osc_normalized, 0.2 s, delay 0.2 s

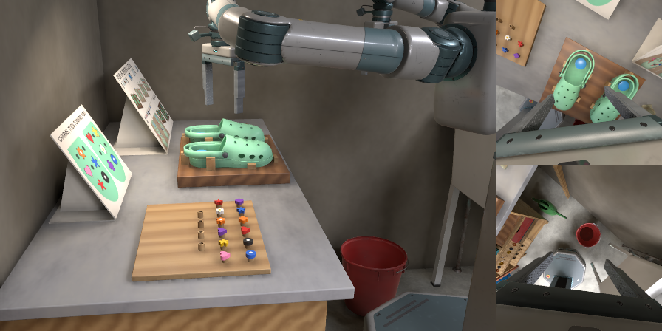R 507 -124 249, 0 0 -100, 0 -100 0, 128. L 522 530 204, 1 -1 -100, 100 7 1, 126. Base. Camera -581 1276 501, 75 -57 -34, -60 -80 0

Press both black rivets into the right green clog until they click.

[0.000, 0.000, 0.000, 0.000, 0.000, 0.000, -1.00, -0.029, 0.018, -0.110, 0.018, -0.002, -0.228, -0.97, 0.000, 0.000, 0.000]
